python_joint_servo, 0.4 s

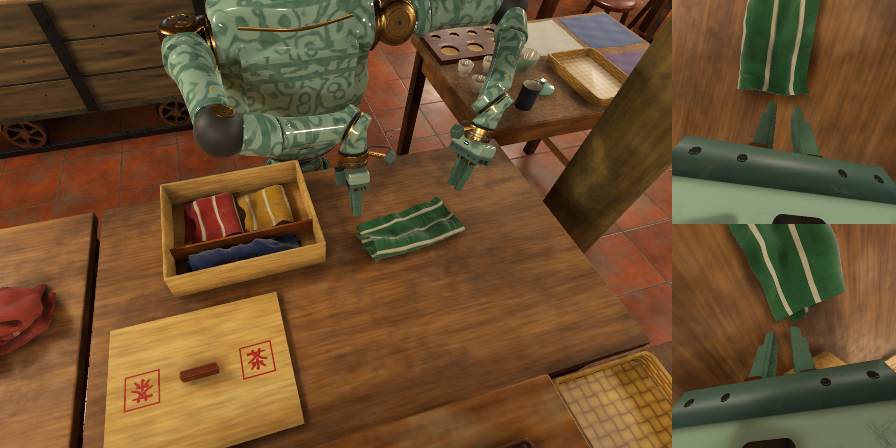R joints 102 -2 -108 106 96 -96 57, 414 65 63, 35 0 -94, 93 -9 35, 19. L joints 30 94 -42 127 99 -49 -44, 406 340 70, 33 -36 -87, -94 -7 -33, 20. Torso joints 268. Base. Camera 983 -174 813, -57 19 -80, 28 96 3
right.servo_j([1.781, -0.032, -1.879, 1.847, 1.669, -1.672, 0.998])
right.gripper.move(0.019)
left.servo_j([0.522, 1.635, -0.725, 2.223, 1.728, -0.853, -0.763])
left.gripper.move(0.020)
torso.move(0.268)
base.move(0.000, 0.000, 0.000)

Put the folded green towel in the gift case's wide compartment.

right.servo_j([1.789, -0.035, -1.861, 1.760, 1.760, -1.650, 1.147])
right.gripper.move(0.031)
left.servo_j([0.556, 1.622, -0.663, 2.199, 1.828, -1.030, -0.733])
